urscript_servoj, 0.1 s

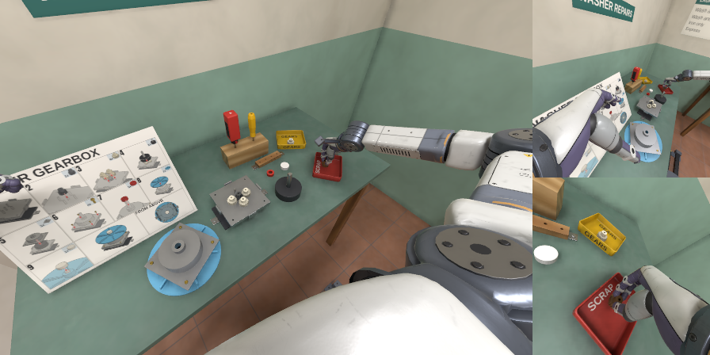R joints 61 81 -84 95 50 -42 58, 529 -531 41, 0 0 -100, 92 -40 0, 8, tips 15 35 124, 24 57 126, 6 58 125, -10 43 56, -22 42 51. L joints 48 71 -28 99 127 -73 7, 479 279 328, -32 -66 -68, -87 49 -7, 96, tips 15 12 123, 21 -106 124, 4 -106 125, -13 -107 122, -28 -104 102. Torso joints 689. Base. Head -28 48. Camera 120 -37 599, 59 -31 -74, -47 -88 0
servoj([1.0729, 1.4156, -1.4685, 1.6507, 0.8742, -0.7389, 1.0136]) # right
rq_move(235) # right
set_thumb([0.015, 0.035, 0.124]) # right
set_index([0.024, 0.057, 0.126]) # right
set_middle([0.006, 0.058, 0.125]) # right
set_ring([-0.010, 0.043, 0.056]) # right
set_little([-0.022, 0.042, 0.051]) # right
servoj([0.8321, 1.2468, -0.4917, 1.7270, 2.2152, -1.2818, 0.1185]) # left
rq_move(0) # left
set_thumb([0.015, 0.012, 0.123]) # left
set_index([0.021, -0.106, 0.124]) # left
set_middle([0.004, -0.106, 0.125]) # left
set_ring([-0.013, -0.107, 0.122]) # left
set_little([-0.028, -0.104, 0.102]) # left
set_torso([0.689])
set_base([0.000, 0.000, 0.0000])
set_head([-0.4893, 0.8397])

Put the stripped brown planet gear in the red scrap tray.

servoj([1.0598, 1.4088, -1.4723, 1.6430, 0.8582, -0.7259, 1.0291]) # right
rq_move(255) # right
set_thumb([0.017, 0.047, 0.121]) # right
set_index([0.023, 0.049, 0.123]) # right
set_middle([0.006, 0.054, 0.123]) # right
set_ring([-0.011, 0.043, 0.056]) # right
set_little([-0.021, 0.042, 0.051]) # right
set_head([-0.4875, 0.8396])
